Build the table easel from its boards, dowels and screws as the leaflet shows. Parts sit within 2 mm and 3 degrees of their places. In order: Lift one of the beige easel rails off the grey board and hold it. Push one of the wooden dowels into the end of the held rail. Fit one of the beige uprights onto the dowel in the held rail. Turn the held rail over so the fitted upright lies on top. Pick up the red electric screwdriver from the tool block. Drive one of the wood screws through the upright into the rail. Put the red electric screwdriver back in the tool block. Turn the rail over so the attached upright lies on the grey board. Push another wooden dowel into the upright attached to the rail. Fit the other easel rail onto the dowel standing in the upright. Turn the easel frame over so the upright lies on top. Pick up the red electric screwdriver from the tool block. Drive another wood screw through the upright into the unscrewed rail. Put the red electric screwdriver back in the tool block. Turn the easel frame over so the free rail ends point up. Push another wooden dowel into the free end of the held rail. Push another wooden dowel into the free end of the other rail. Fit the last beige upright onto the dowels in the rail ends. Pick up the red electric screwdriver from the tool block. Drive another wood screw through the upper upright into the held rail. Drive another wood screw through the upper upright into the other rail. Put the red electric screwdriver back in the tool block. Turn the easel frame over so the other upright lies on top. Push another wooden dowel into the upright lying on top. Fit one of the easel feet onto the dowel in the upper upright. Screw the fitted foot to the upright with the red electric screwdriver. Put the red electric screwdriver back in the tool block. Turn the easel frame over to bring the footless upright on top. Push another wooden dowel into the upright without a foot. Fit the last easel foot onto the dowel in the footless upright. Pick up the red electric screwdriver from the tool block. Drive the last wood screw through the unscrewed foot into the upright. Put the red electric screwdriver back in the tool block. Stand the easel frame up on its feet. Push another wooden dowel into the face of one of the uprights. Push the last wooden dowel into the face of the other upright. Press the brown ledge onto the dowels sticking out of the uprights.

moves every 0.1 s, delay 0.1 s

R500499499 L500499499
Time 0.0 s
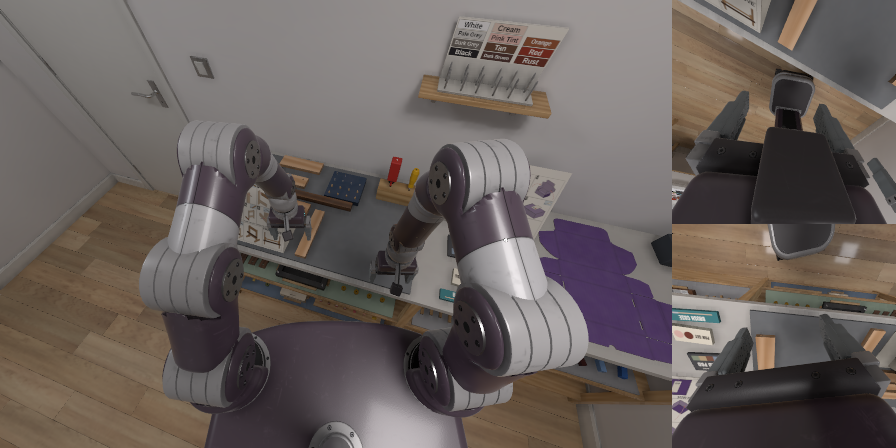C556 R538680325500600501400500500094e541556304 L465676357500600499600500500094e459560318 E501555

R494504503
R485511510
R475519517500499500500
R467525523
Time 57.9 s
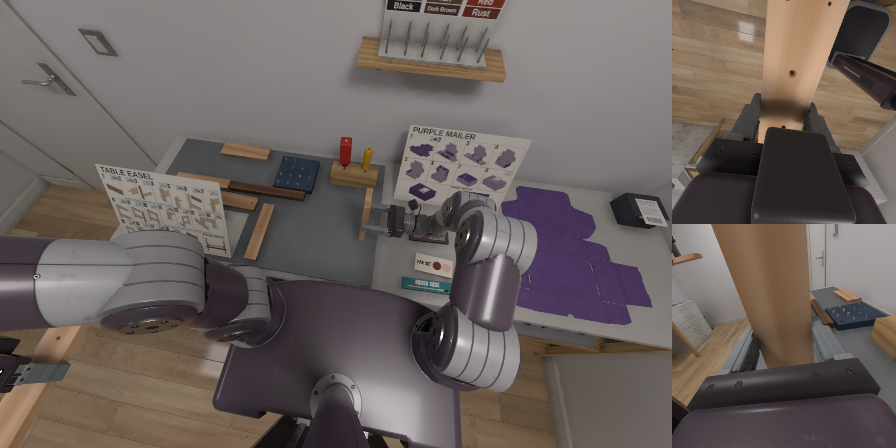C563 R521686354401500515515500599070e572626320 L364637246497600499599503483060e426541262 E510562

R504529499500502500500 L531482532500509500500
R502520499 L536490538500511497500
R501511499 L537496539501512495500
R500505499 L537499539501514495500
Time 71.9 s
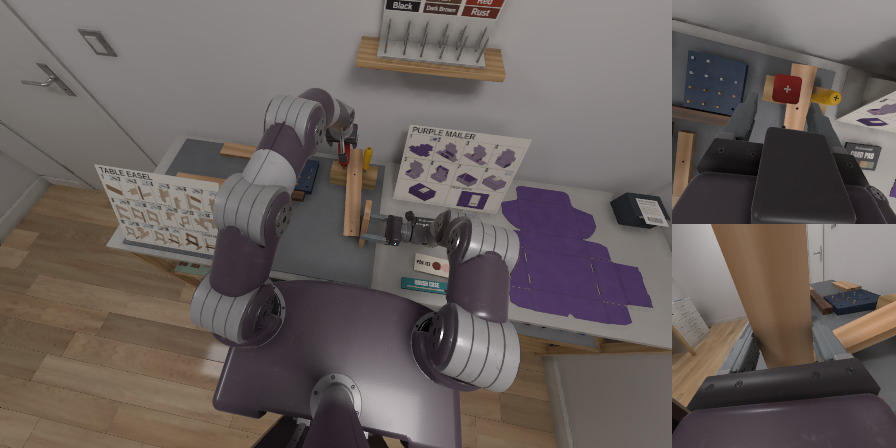C563 R521698353401499517517500599070e571636317 L505669417506588546599499488071e481577336 E510562

hold
hold
L501508503500499500500
L502517508
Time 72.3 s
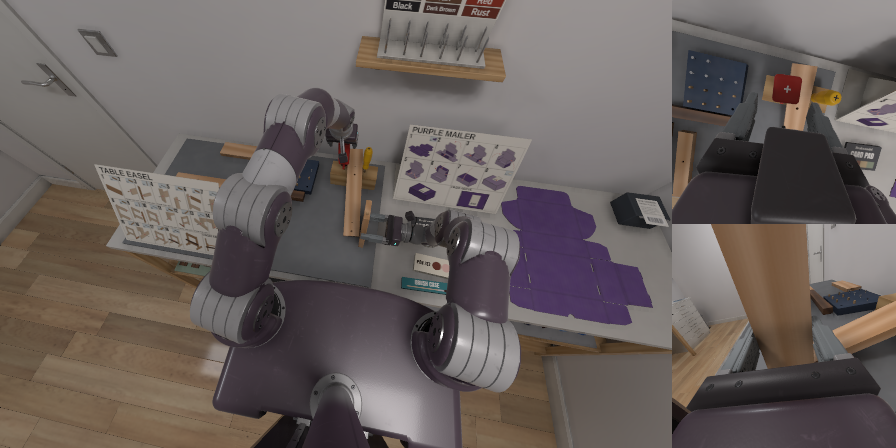C563 R521698353401499517517500599070e571636317 L505670418506589546599500488071e482579337 E510562

L503523512501498499500
L504526513
L503526513
L501523511
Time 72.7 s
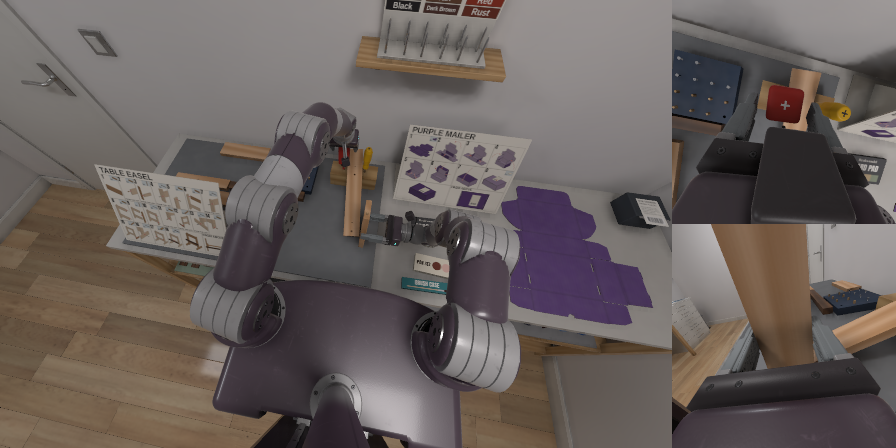C563 R521698353401499517517500599070e571636317 L507682424506588546599499490071e483592341 E510562

L500517509
L500512507
L500507504501499500500
L500503502
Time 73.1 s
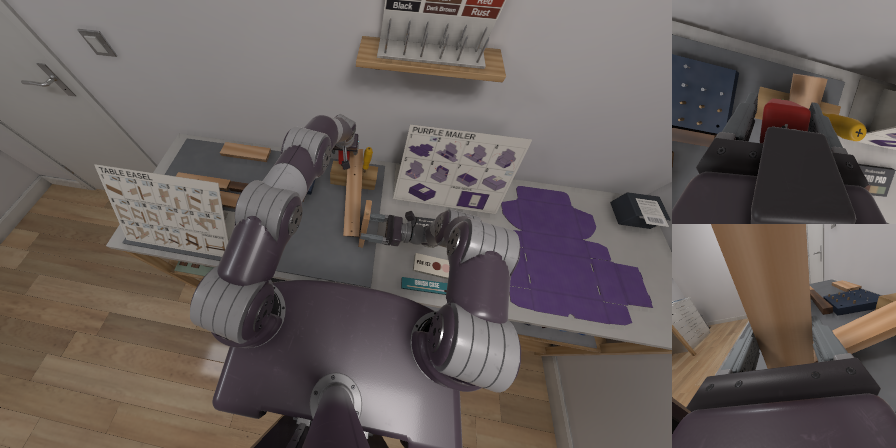C563 R521698353401499517517500599070e571636317 L507688427505588547600499491071e483601343 E510562

hold
hold
hold
L500499499500501500460
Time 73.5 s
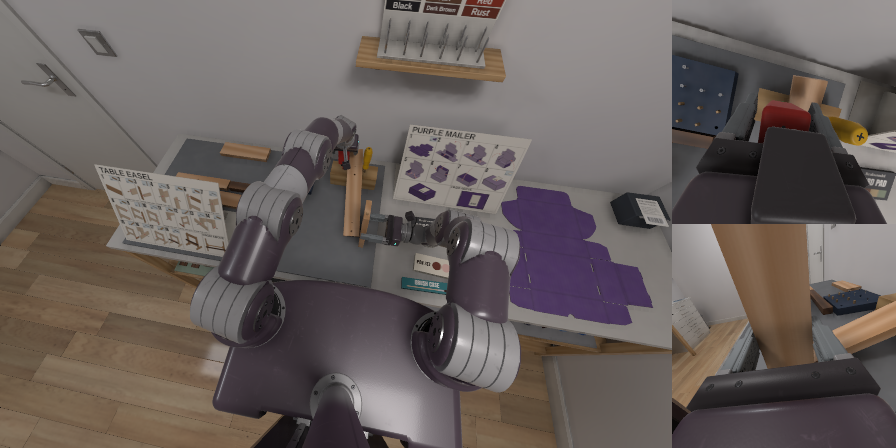C563 R521698353401499517517500599070e571636317 L507688427505588547600499491071e484602343 E510562

L500499499500501500460
L499499499500500500460
L499499499500499500490
L499499499500500500490
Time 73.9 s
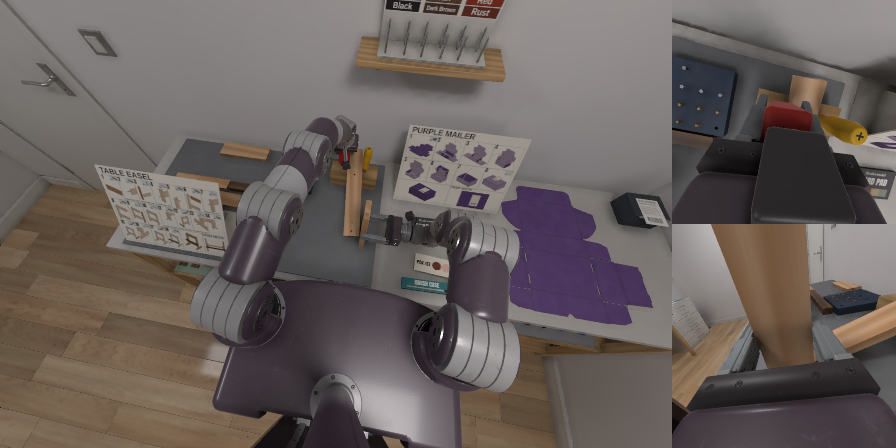C563 R521698353401499517517500599070e571636317 L507688427505588547600499491046e483602343 E510562

L499499499500500500490
hold
hold
hold
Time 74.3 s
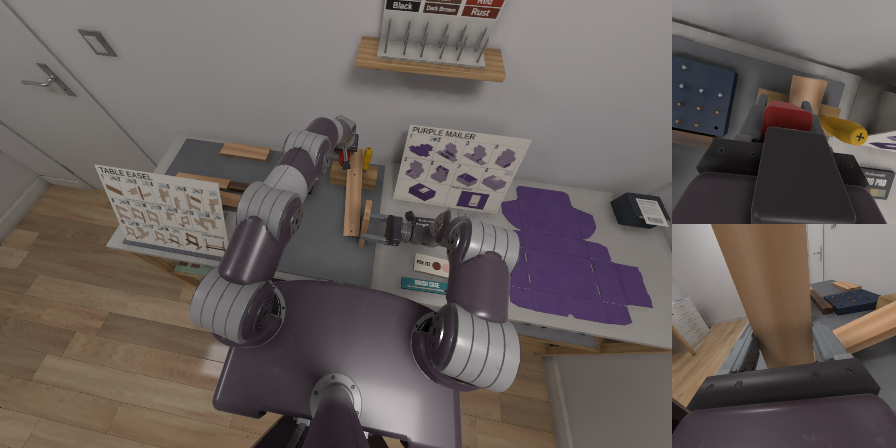C563 R521698353401499517517500599070e571636317 L507688427505588547600499491046e483602343 E510562

hold
hold
L499488498
L499475498
L499463498
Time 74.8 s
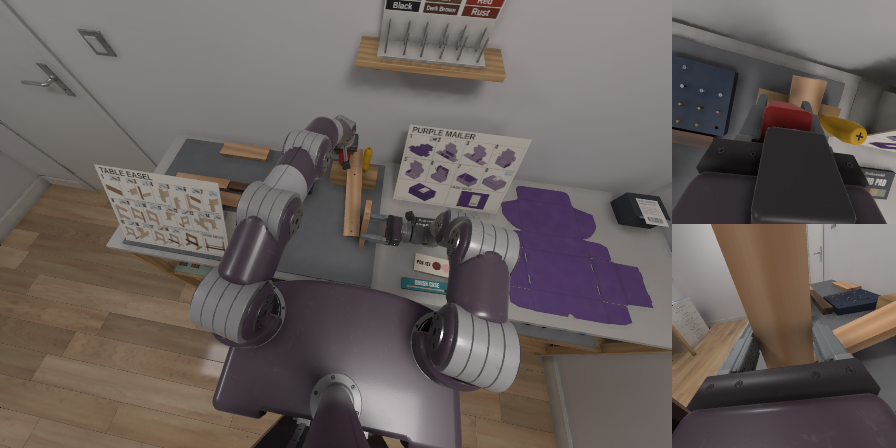C563 R521698353401499516516500599070e571636316 L507685427505588547600499491046e483597342 E510562

L499457498
L499462498
L499471499
L500482500
